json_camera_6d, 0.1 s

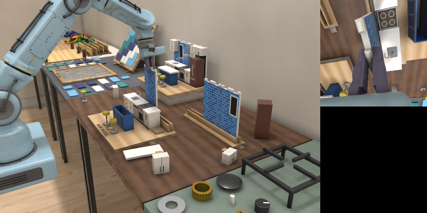R -43 -153 1254, 14 98 16, -88 20 -44, 8. Base. Camera 568, -2 -92 -38
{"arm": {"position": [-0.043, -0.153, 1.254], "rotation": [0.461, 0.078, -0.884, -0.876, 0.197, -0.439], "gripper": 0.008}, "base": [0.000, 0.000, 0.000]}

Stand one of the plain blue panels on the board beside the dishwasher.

{"arm": {"position": [-0.044, -0.147, 1.256], "rotation": [0.461, 0.078, -0.884, -0.876, 0.196, -0.440], "gripper": 0.006}, "base": [0.000, 0.000, 0.000]}
